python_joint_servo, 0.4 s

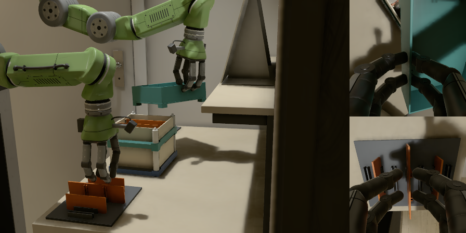R joints 3 -32 60 65 143 113 -128, 412 -212 77, 0 0 -100, -3 -100 0, 13, tips 18 -14 147, 18 15 147, -18 14 146, -18 -14 147. L joints -5 12 48 49 102 165 71, 538 166 221, -16 6 -99, -78 61 16, 0, tips 19 6 146, 18 -6 145, -18 -6 146, -18 7 146. Torso joints 816. Base. Camera 794 -1053 447, -23 94 -25, 97 23 -2
right.servo_j([0.046, -0.557, 1.049, 1.134, 2.492, 1.981, -2.242])
right.gripper.move(0.013)
right.move_thumb(0.018, -0.014, 0.147)
right.move_index(0.018, 0.015, 0.147)
right.move_middle(-0.018, 0.014, 0.146)
right.move_ring(-0.018, -0.014, 0.147)
left.servo_j([-0.092, 0.201, 0.842, 0.862, 1.780, 2.879, 1.244])
left.gripper.move(0.000)
left.move_thumb(0.019, 0.006, 0.146)
left.move_index(0.018, -0.006, 0.145)
left.move_middle(-0.018, -0.006, 0.146)
left.move_ring(-0.018, 0.007, 0.146)
torso.move(0.816)
base.move(0.000, 0.000, 0.000)

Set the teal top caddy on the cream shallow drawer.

right.gripper.move(0.012)
right.move_thumb(0.018, -0.014, 0.146)
right.move_index(0.018, 0.014, 0.147)
left.servo_j([-0.182, 0.167, 1.014, 0.661, 1.827, 2.889, 1.648])
left.move_thumb(0.019, -0.021, 0.129)
left.move_index(0.018, 0.028, 0.121)
left.move_middle(-0.018, 0.029, 0.123)
left.move_ring(-0.018, -0.029, 0.120)
